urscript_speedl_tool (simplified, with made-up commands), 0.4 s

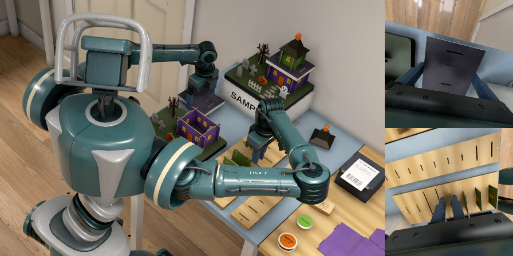R 315 1229 1110, -1 100 0, -70 0 -72, 16. L 149 1308 1453, 0 100 0, 69 0 73, 110. Base. Camera 1320, 6 71 70, 100 -9 0

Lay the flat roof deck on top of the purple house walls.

right: speedl(in_tool([0.000, 0.000, 0.000, 0.00, 0.00, 0.00]), a=5)
right: rq_move(217)
left: speedl(in_tool([0.000, 0.000, 0.002, 0.00, 0.00, 0.00]), a=5)
left: rq_move(7)
set_base([0.000, 0.000, 0.000])
